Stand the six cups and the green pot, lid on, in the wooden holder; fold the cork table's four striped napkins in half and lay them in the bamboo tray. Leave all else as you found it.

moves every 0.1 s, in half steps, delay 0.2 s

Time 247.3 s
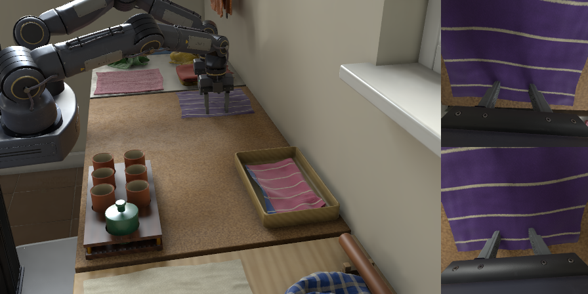C527 R494670648500600500599500514048e445588591 L487670693500600500401500485055e416578692

hold
hold
R496506500500500500505 L496506504502500500495
hold
R494508500
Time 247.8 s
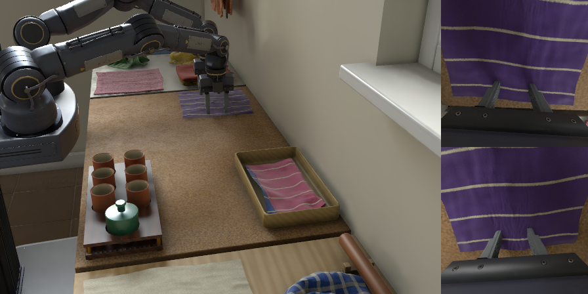C527 R494670648500600500599500514055e445588592 L487670693500600499401500485056e416578692

hold
R494508500500498500495
L496508504
R496508500500500500496 L496508502500500500496
hold
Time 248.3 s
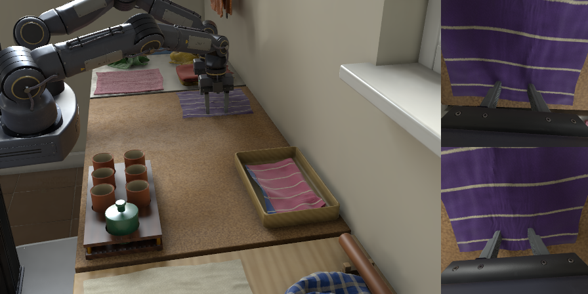C527 R494670648500600500599500515051e445588592 L487670694500600500401500485051e416578692

R498508500500500500495 L498508502500502500495
hold
R498508500502500500495 L498506502500500500496
hold
R496508498500500500495 L498508502502500500495
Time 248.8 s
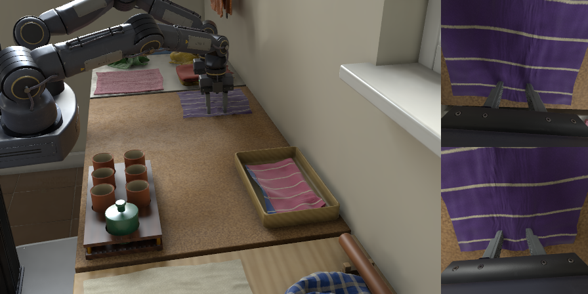C527 R494670648500600500599500514040e445588592 L487670694500600500401500486040e416578692

hold
R498508498500500500495 L496508500500500500495
hold
R498508498500500500496 L498506500500500500495
hold
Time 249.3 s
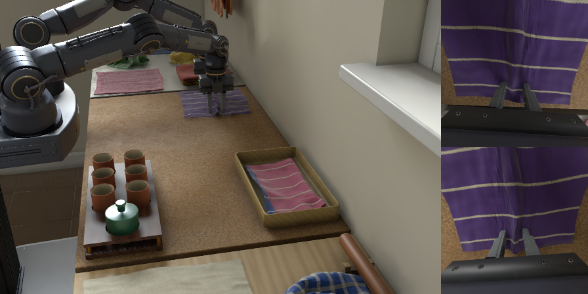C527 R493670648500600500599500514031e445588592 L487670694500600500401500485031e416578692

R498506498500498500494 L498508500500500500496
R498508498
R498508498500500500496 L498508500500500500494
L498506500
R498508498500500500495 L498506498500500500496
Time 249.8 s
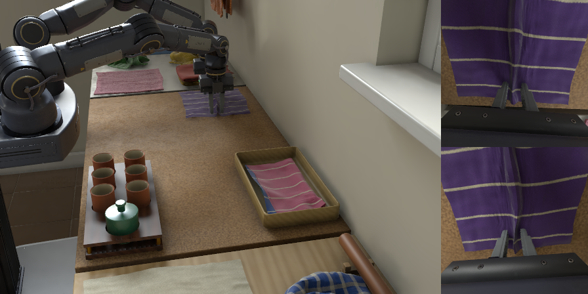C527 R494670648500600500599500515020e445588592 L487670694500600500401500485019e416578692

hold
R498508498500500500495 L498508498500500500495
hold
R498508498500500500497 L498508498500500500497
hold
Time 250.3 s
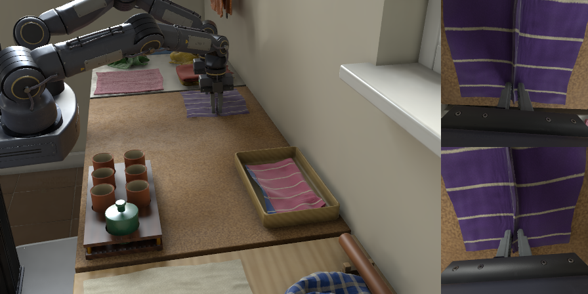C527 R494670648500600500599500514012e445588592 L487670694500600500401500485012e416578692

R496508498500500500497 L498506498500500500497
hold
L496508498
hold
L496506498
hold
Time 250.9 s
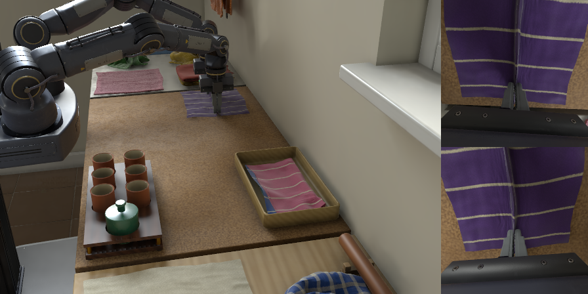C527 R494670648501600500599499514002e445588592 L487670694500600500401500485003e416578692

L496508498
hold
hold
hold
hold
hold
hold
hold
L496506498
hold
L496508498
hold
hold
hold
hold
hold
hold
hold
hold
hold
hold
L496506498
hold
L496508498
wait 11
L496506498
hold
L496508498
hold
hold
hold
hold
hold
hold
hold
hold
hold
hold
L496506498
hold
L496508498
hold
hold
R496510498500498502497 L496508498500500500497
hold
R496510498500500500500
R496510498500500500506
hold
hold
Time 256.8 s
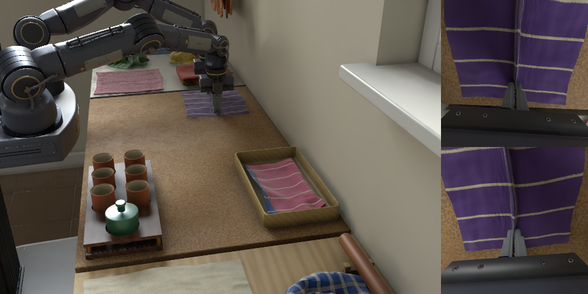C527 R494670648501600500599499514002e445588592 L487670694501600500401501485002e416578692

L496508498500500502506
hold
hold
R496500498 L496498498
R496490498 L496488498
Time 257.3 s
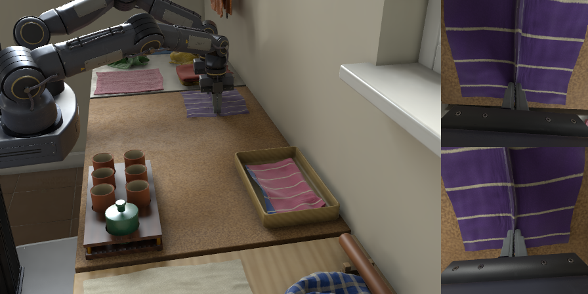C527 R494670648500600500599500514002e445588592 L487670694500600500401500485002e416578691

R496474498 L496472498
R496458498 L496456498
R498452498500498500500 L496452498
R498454498 L496454498
R500454498 L498454498500498500500
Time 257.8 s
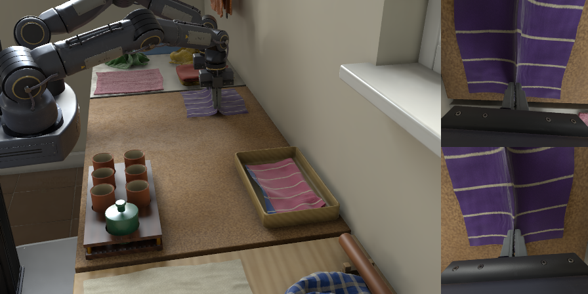C527 R494665648500600500599500515002e444585591 L486665694500600500401500485002e415575692

R498454496 L498454498
R498454496500498500500 L498454498
R498454498 L498454498
R500456498 L498456498
R500454498 L498456498500498500500
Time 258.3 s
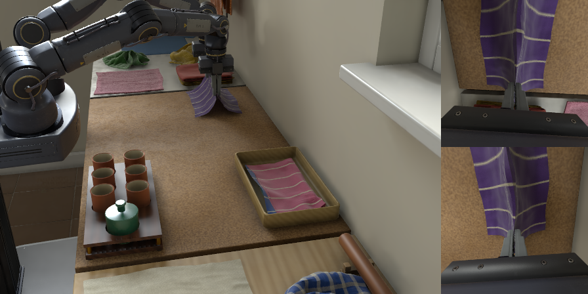C527 R494653648500600500599500516002e443579590 L486653694500600500401500484002e412569691

R498456498 L496454498
R498454496500498500500 L496454498
R498454492 L496454494
R499458486 L499458486
R497466474 L497464476500498500500
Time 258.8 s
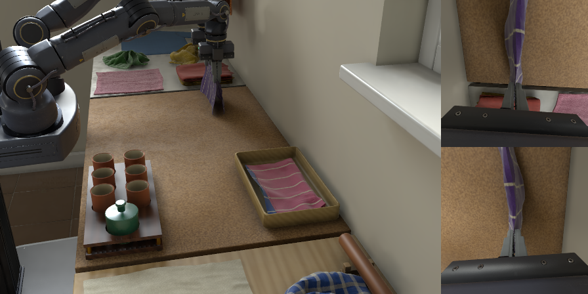C527 R494642648500600500599500517002e441574590 L486642694500600500401500483002e410564690

R498472464 L498470466
R498480458 L496480460
R496488456 L496486456
R496492456 L496492456
R496492454 L496492456
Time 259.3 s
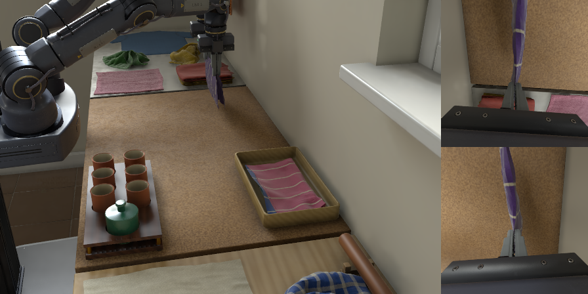C527 R494635641500600500598500517002e441567584 L486635687500600500402500483002e409559687

R496492454 L494492456
R496492454 L496492456
R498492454 L496492456
R498492454 L496492456
R496494456e502490462 L496492456
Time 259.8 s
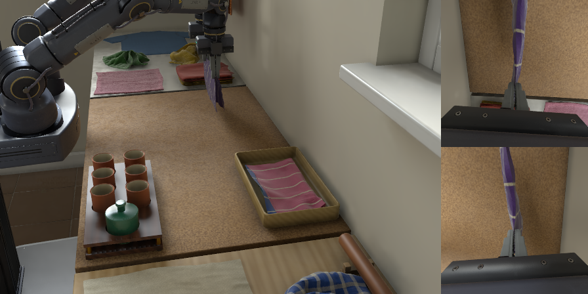C527 R493633629500600500598500517002e441560573 L485633675500600500402500483002e409556683

R496492456 L496492456
R496492456 L496492456
R496492456 L496492456
R496492456 L496492456
R496492454 L496492456
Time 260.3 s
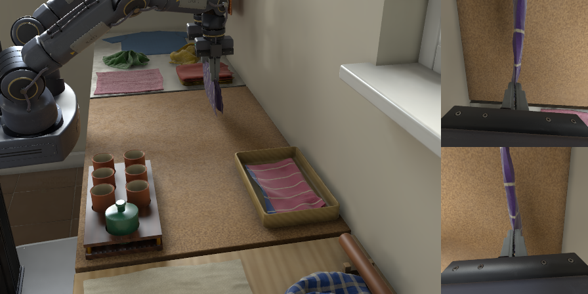C527 R493631618500600500598500517002e440555563 L484631664500600500402500483002e409553679

R496492454 L496492456
R496492458 L496492458
R498494464 L496494464
R497496474 L495496474
R497496486
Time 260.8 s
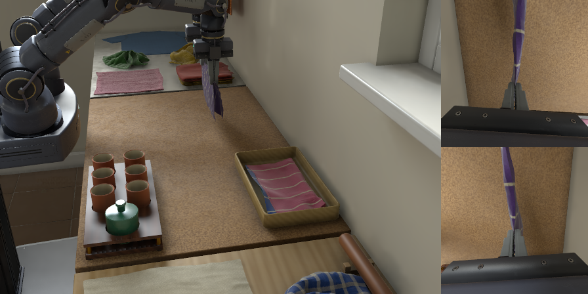C527 R492630607500600500598500517002e438551554 L484629653500600500402500483002e410552674

L498498496
L498498500
hold
hold
hold
